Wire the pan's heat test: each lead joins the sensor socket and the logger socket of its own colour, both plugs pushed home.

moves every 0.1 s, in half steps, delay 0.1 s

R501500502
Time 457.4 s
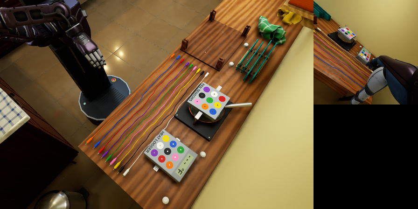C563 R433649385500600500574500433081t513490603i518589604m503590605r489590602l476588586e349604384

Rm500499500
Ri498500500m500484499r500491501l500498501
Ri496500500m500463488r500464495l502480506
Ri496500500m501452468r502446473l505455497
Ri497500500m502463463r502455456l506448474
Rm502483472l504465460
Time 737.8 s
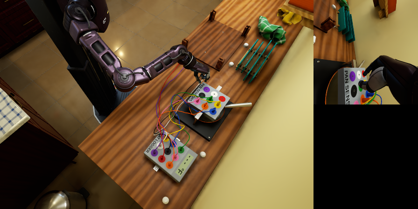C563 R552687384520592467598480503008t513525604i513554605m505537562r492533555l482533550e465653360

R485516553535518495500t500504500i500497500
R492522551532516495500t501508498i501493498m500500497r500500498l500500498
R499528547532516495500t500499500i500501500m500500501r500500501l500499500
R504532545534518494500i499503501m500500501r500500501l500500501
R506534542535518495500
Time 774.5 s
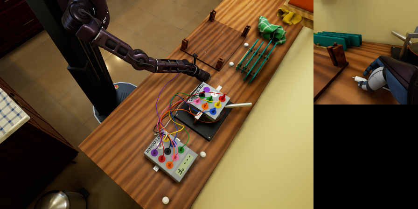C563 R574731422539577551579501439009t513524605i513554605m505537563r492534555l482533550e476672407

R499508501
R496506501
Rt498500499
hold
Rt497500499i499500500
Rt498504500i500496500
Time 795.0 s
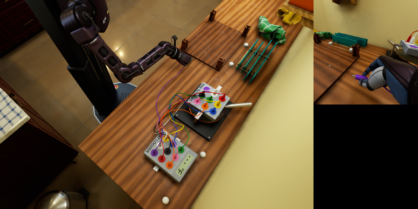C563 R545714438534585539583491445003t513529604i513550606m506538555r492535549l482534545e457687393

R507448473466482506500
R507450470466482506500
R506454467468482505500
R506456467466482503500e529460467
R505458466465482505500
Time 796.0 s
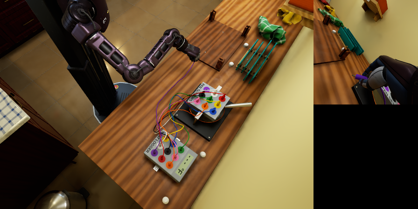C563 R548692417520597488597478486003t513529604i513550606m506538555r492535549l482534545e471664376

R505474455466482506500e507460470
R506476456465482505500e504466473
R509478453466482503500
R510480452468482505500
R510484452468484505500
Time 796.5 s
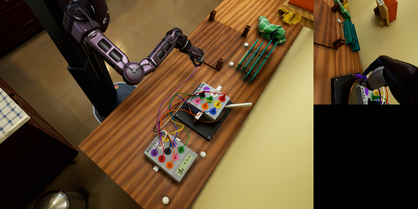C563 R551685403520590462598482508003t515529605i513550606m506538555r492535549l482534545e472655368

R513488452465484505500
R516492452465482505500
R520498453468482505500
R522504454469484503500
R520512459472486503500t500507498i501493498
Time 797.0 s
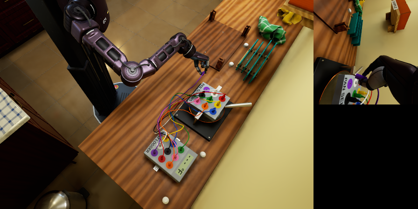C563 R556683389524576440596492528003t515529605i513550606m506538555r492535549l482534545e472650365

R519516463475488503500i501494498
R516520469483490503500
R512524476492494500500
R507522484
hold
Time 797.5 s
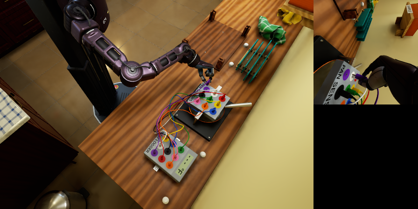C563 R561688379528566430593499537003t515529605i514550605m506538555r492535549l482534545e471651365

hold
R497498503
hold
hold
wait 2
R500504503496500504500
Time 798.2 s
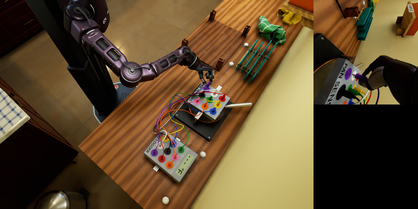C563 R561689379528566430593499537003t515529605i514550605m506538555r492535549l482534545e471651365

R501510504490500507500
R500510506
R497506503
R496506501
R497504500
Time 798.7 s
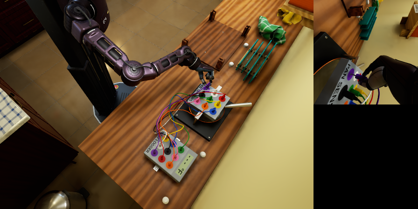C563 R561692379526564428593503537003t515529605i514550605m506538555r492535549l482534545e472652366

R500506503
R499506504
R499506504
hold
hold
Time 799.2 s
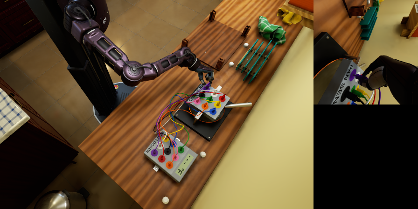C563 R561693379526564428593503537002t514529604i514550605m506538555r492535549l482534545e472653367

R497500500
hold
R499500501i500493498
Rt500510497i501490497
R499502501t501515495i502484494m500500499r500500499
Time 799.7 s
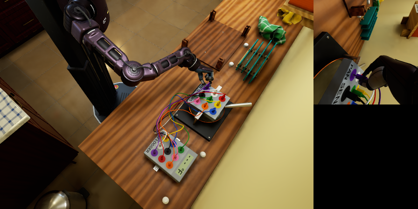C563 R561693379526564428593503537002t514529604i513550605m506538555r492535549l482534545e472653367

R499506501t502520492i504480491r500501498l500500499
R499510501t502522491i504478490m500500498
R499512501t503523490i505478489
R499510501l500501499
Rt503522490
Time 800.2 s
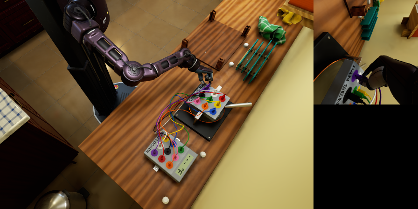C563 R561695379527564428593503537000t513530604i513549605m506538553r492536548l482535544e472653367

R497506500
hold
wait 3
R499500501
R499494501t503517494i503483493
Rt501506498i501494498
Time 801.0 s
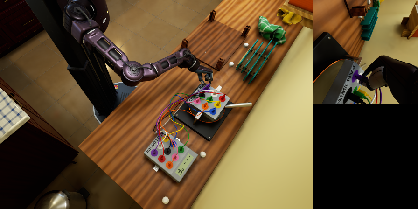C563 R561695379526564428593503537000t514531604i513549605m506538553r492536547l482535543e472653367

Rt499499500i500501500
Rt499497500i500503500
Rt499496500i500505500
Rt499492500i500507500m500500502r500500501l500498502
Rt499494500i499505500m500499506r500498505l500499502
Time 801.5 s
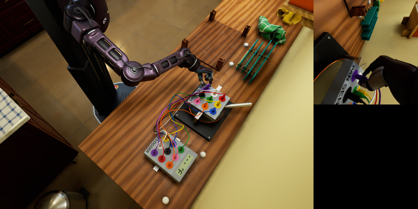C563 R561694379526564428593503537006t513527604i513553605m506538553r492536547l482535543e472653367

Rm500498506l500498504
R500496500t500499500m499499506r500499503
R500494489i500499500m499500504r500500502l500500501e498490493
R501492476501500499500m500500502r500500502l501500501e493488485
R498494470501500496500i500499500m500501502l501500501e484492479
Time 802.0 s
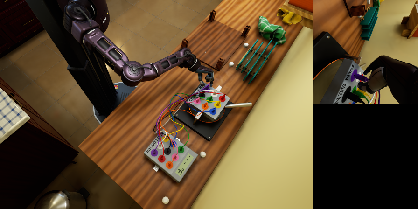C563 R561694377526564428593503537013t513522605i512557605m505536561r492534552l481533547e472652366

R494498472503500494500r500500502
R494504483l500500501
R497512492l500500501
R499516496r500500501l500500501
R499520499l500500501
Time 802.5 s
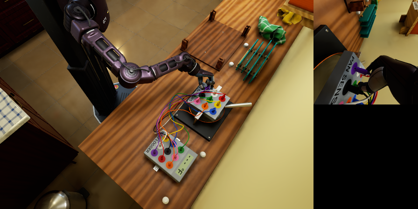C563 R561694373528564429593500537012t513522604i513557605m505537561r492534555l482533548e470652364

R499526504l500500501
R500530506l500500501
R501534504
R501528499m500499504
R499526499
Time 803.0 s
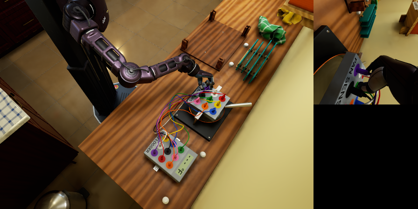C563 R561696374529564429593499537012t513522604i513557605m505537559r492534555l482533550e470653365

Rm499499506
Rm499500505
Rm499500506
hold
Rm500500506
R499524496m500501507
R499512496
R500498500
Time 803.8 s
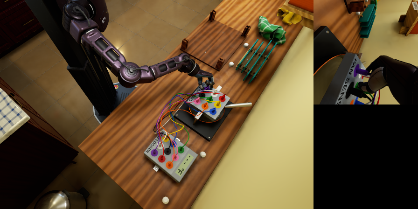C563 R561696374529565429593499537012t513522604i513557605m505536561r492534555l482533550e470653365

R503484511
R503470531
R491460558m500500503
R476462580m500499500
R468476594m500500498e517500522
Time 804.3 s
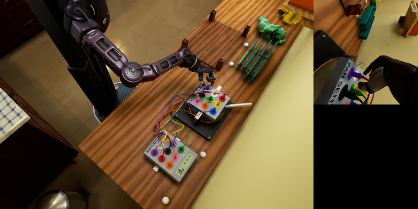C563 R560690382528564429593500537012t513522604i513557605m505536567r492534555l482533550e472652367

R468494600m500500497
R472520601m500500498
R478542598m500500498
R485552591e522526560
R486554584m500500498e535490556
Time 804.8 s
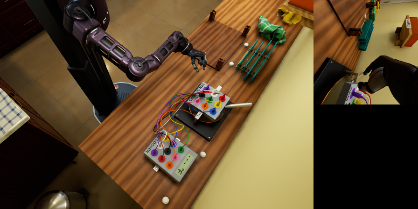C563 R553694407528564429593500537012t513522604i513556605m505536564r492534555l482533550e478658380

R489548572e539470552
R491542558e529478548
R492534545e516496541
R494524535e509504531
R495512520
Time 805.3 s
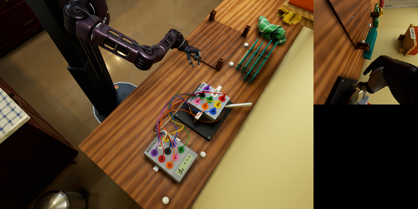C563 R551705423528564429593500537012t513522604i513556605m505536563r492534555l482533550e485654392

hold
hold
Rt500488500i500512500
Rt500476500i500524500
hold
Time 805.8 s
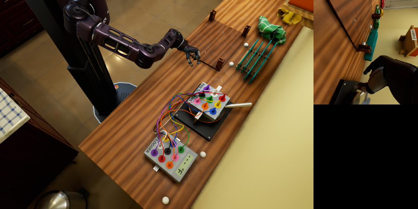C563 R551706424528564429593500537026t513513605i512567606m505536563r492534555l482533550e485654392

hold
hold
hold
hold
hold
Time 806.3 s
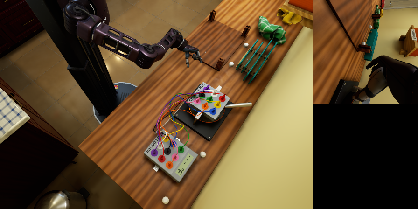C563 R551706424528564429593500537048t513498604i512580605m505536563r492534555l482533550e485654392

hold
hold
hold
hold
hold
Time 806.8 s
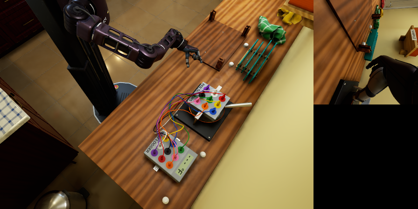C563 R551706424528564429593500537048t513498604i512580605m505536563r492534555l482533550e485654392

done
